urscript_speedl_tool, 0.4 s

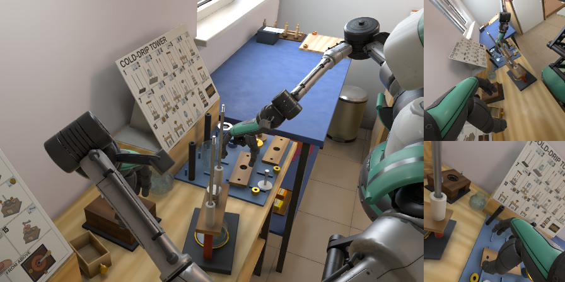R 105 648 895, -5 100 -6, -88 -1 47, 70, tips 15 6 124, 24 90 126, 6 91 125, -10 41 66, -21 39 60. L -117 464 494, 0 100 0, -19 0 -98, 66, tips 15 -6 124, 24 -86 125, 6 -87 126, -10 -40 66, -21 -39 60. Base. Camera 1565, 2 55 83, 100 -4 0

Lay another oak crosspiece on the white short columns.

speedl(in_tool([-0.181, 0.028, 0.126, 0.03, -0.26, -0.38]), a=5) # right
rq_move(75) # right
set_thumb([0.000, -0.012, 0.000]) # right
set_index([0.000, 0.000, 0.000]) # right
set_middle([0.000, -0.004, 0.000]) # right
set_ring([0.000, -0.002, 0.003]) # right
set_little([0.000, 0.003, 0.002]) # right
speedl(in_tool([0.000, 0.000, 0.000, 0.00, 0.00, 0.00]), a=5) # left
rq_move(81) # left
set_thumb([0.000, 0.000, 0.000]) # left
set_index([0.000, 0.000, 0.000]) # left
set_middle([0.000, 0.000, 0.000]) # left
set_ring([0.000, 0.000, 0.000]) # left
set_little([0.000, 0.000, 0.000]) # left
set_base([0.000, 0.000, 0.000])
